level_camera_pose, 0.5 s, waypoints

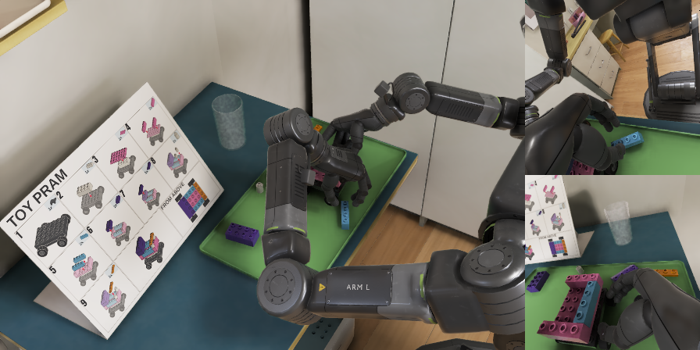R 81 993 1001, -41 64 -65, -79 10 60, 40, tips 16 20 124, 23 75 125, 6 76 125, -10 40 66, -21 39 59. L 92 964 857, 0 100 0, -100 0 -9, 25, tips 15 -27 124, 23 -67 125, 7 -67 126, -10 -40 66, -22 -39 59. Base. Camera 1034, -6 71 70, 100 8 0
R520748500459564435421510560040t500500500i500500500m500500500r500500500l500500500 L523741464500600500400500491025t500500500i500500500m500500500r500500500l500500500 B500500500

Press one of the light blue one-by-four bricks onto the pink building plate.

R521749500459565436421510560047t491494500i500502501 L523745464500600500400500505025i501500500r500501500l501500500
